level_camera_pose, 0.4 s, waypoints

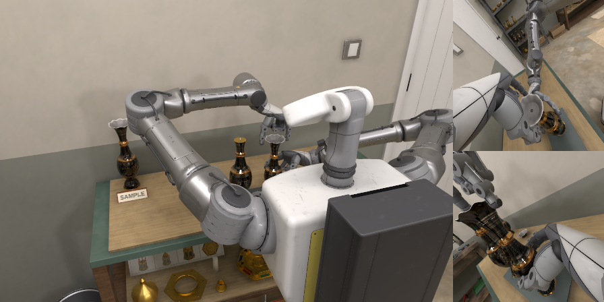R 162 691 1086, -75 38 -54, -58 0 81, 61, tips 12 10 134, 26 86 135, 7 89 135, -11 47 60. L 158 554 1081, -2 100 -1, -93 -2 -38, 56, tips 11 -2 134, 17 -100 136, 7 -47 76, -11 -45 68. Base. Camera 1593, -1 48 88, 100 3 0
R540673521425538446442500581061t500500500i500500500m500500500r500500500 L540638520498600499407498462056t500500500i500500500m500500500r500500500 B500500500

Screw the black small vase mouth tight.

R540674521425538446442500581047t508524497i498487498m499488497 L540638520500600500466499406053t500499500i500501500m500500503r500502504
